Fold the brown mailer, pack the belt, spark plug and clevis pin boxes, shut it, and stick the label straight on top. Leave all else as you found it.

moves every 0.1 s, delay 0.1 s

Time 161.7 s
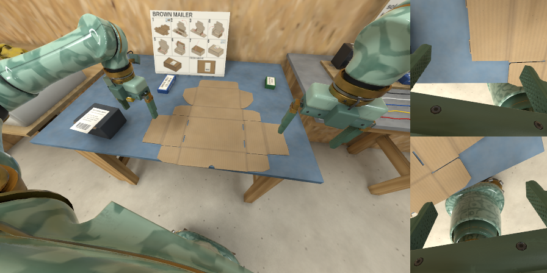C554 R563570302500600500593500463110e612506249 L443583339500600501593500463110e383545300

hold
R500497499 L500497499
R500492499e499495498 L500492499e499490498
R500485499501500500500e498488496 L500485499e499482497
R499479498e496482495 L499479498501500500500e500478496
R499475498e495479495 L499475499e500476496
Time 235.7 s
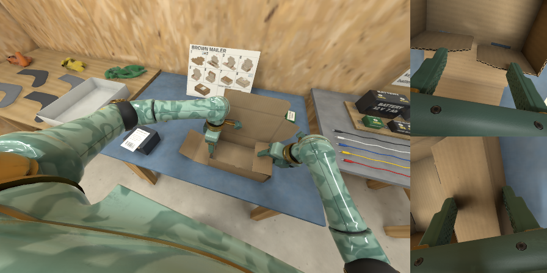C554 R565634320477590536589534470057e590603232 L509630337501600501468501405074e437572323

R501507501505502490500
R501507501505502490500
R502508502505502490494
R503510501504502490500
R504513501503501490500
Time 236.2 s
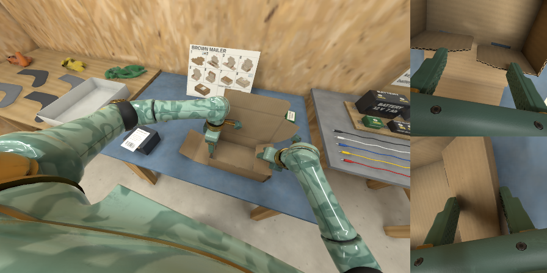C554 R565637321495588546593521470050e587606228 L509630337501600501469501405074e438572323

R506515502503501489500
R506511501504501489490
R505508500501501490492
R505508499498501491492
R505506499
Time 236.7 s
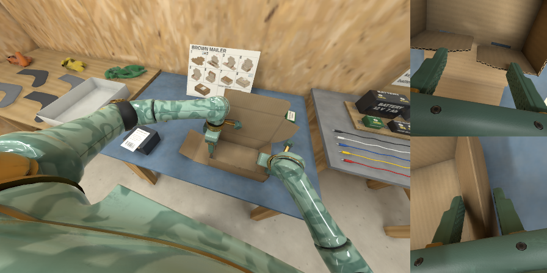C554 R567642321512585552595505469038e584607226 L509630337501600501469501405074e437572323

R506504499499500498500
hold
hold
R504502500499500499490
hold
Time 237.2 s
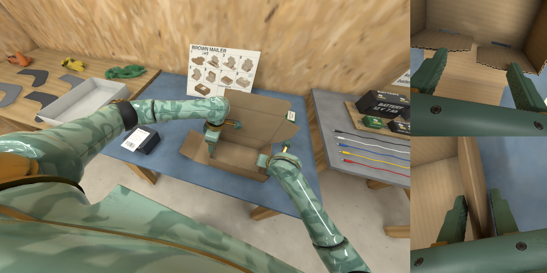C554 R568643321516585551595501469029e584607226 L509630337501600501469501405074e438572323

R503501500
hold
R502501500500501500490
hold
R499501501500500500500
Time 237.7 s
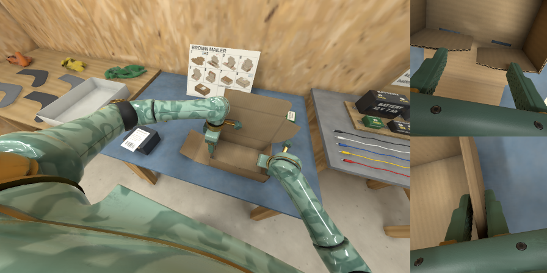C554 R569644321517585551595500468016e584607226 L509630337501600501468501405074e437572323

R499501501500500500492
R499501501500500500493
R497501501500500500494
R497501501500500500494
R497501501500500501495
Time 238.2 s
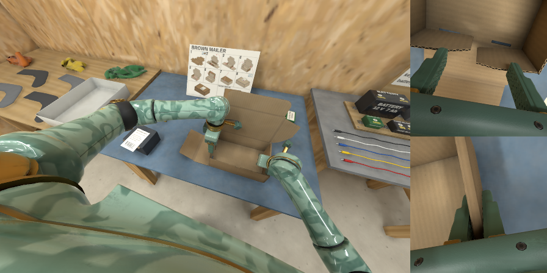C554 R569644321517585550595499468010e584607226 L509630337500600501468501405074e437572323

R496501502500500501495
hold
hold
hold
hold
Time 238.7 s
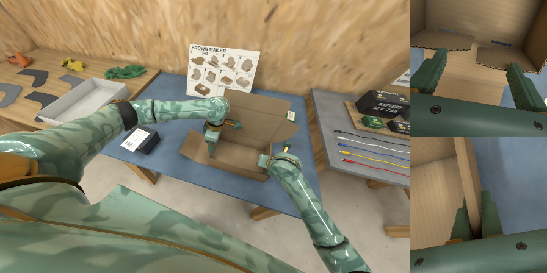C554 R569644321517585550595499469009e584607226 L509630337500600501468501405074e437572323

hold
hold
R496501501500500501507
R496505501
R497510501
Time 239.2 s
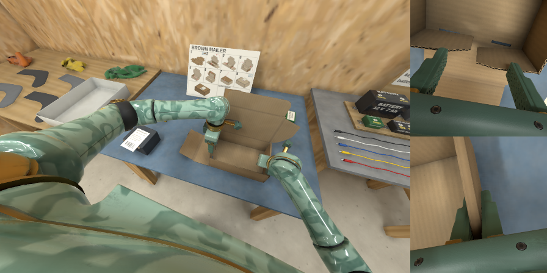C554 R569644321517585550595499469009e584607226 L509630337500600501468501405074e437572323

R497515501
R497518501
R497518500
R497518501
hold
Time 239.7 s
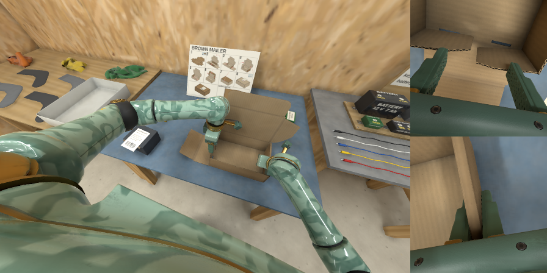C554 R570645321518585550595499468009e584608227 L509631338501600501468501405074e438572323

R497515502
R497514502
hold
hold
hold
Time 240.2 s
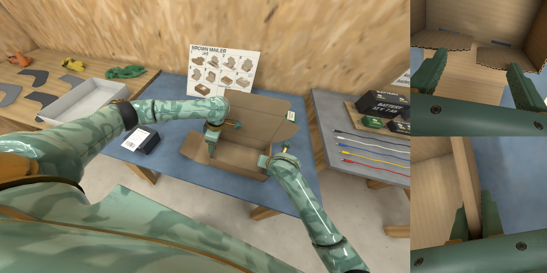C554 R570646321517585549595499468009e584608227 L509630337501600501468501405074e438572323

hold
hold
hold
hold
hold
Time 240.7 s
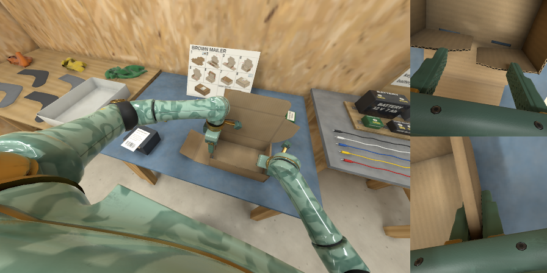C554 R570646321517585549595499468009e584608227 L509630337501600501468501405074e438572323

hold
hold
hold
hold
hold
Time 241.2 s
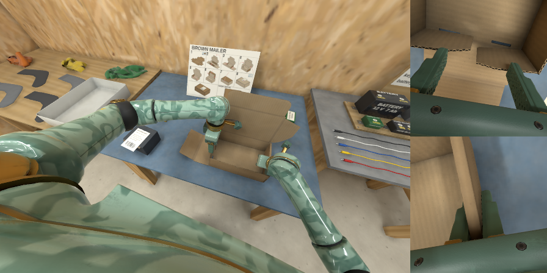C554 R570646321517585549595499468009e584608227 L509630337501600501468501405074e438572323

R498513502502499501507
R498514501
R499515501
hold
R499515502502500500507
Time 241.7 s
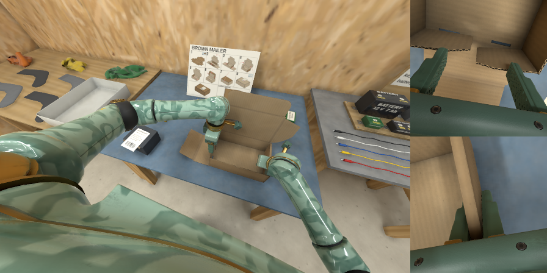C554 R570646321517586549595500468010e584607227 L509630337501600501468501405074e438572323

hold
hold
hold
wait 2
R498512500500500501490 L493493496499494500460
R498509498499499501500 L486482492498488500460
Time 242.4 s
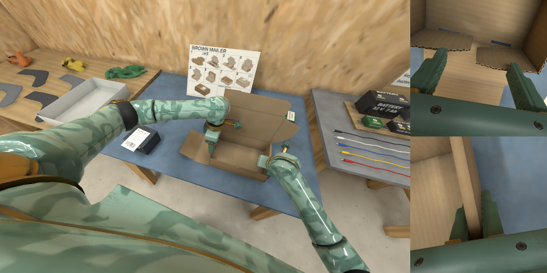C554 R570646321517586548595499468010e584607227 L509630337500600500470500405074e438572323

R497508498 L484483497498485499460
L485493502498483498466
L486498504498482497500
L485499505497482497500
L485499505497482498500
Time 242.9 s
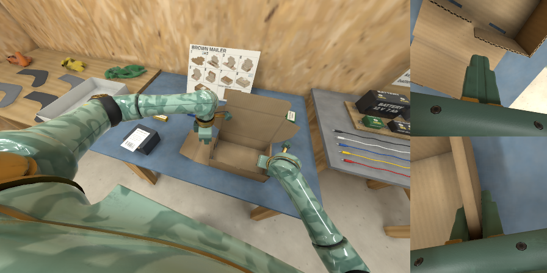C554 R570646320517586548595499469009e584607226 L500625336505600497500497400000e427568323

R498508498500500501500 L486499505498482498500
L486500505498483498500
L485501505498483498500
L485501506497482498500
L484502507497482498500
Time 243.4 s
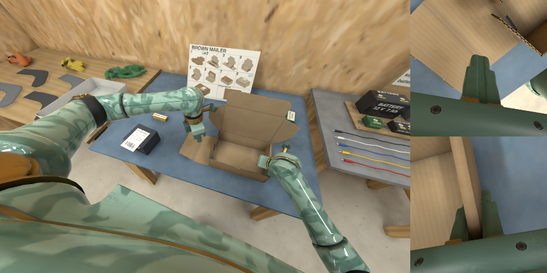C554 R570646320516586548595500469009e584607226 L493624338510599496530493405000e418566321

L483503509496482498500
L484504510496483498500
L483505510496483498500
L483506510496483498500
L483506511495482498500
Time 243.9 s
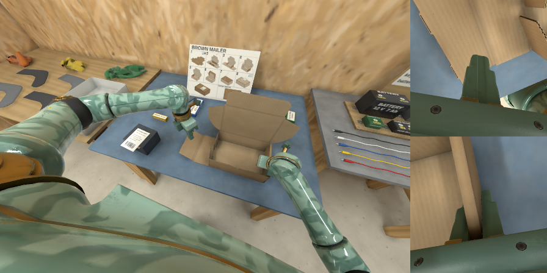C554 R569646320516587548595500469009e584607226 L482626343516598493563484424000e409565317

L483505511495482498500
L483505512496483499500
L483505512496483499500
L482506511496483498500
L483508511496483498500
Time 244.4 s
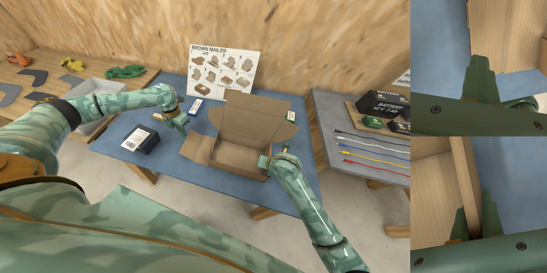C554 R569646320516587547595500469009e584608226 L473629349523597491583476450000e402564314

R499508500 L487517509496485499500
L492529507497489499500
L498535503499494499500
L502535500
L503522499
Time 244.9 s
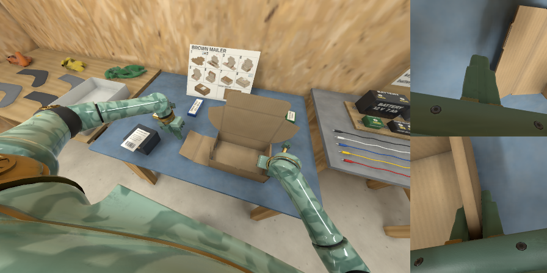C554 R569646320516587547595500469009e584608226 L468643353527596491591471470000e401568311

hold
hold
hold
L501482499501499503500
L504467495502499506500
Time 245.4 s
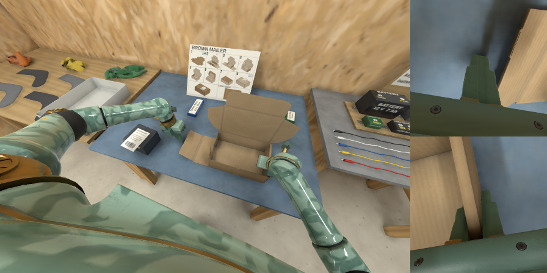C554 R569646320516587547595500469009e584608226 L468645352526596491591472470000e403570311

L519472487502500508500
L534484481502500510500
L535493482503500509500
L527499487502500507500
L523502488501500506500
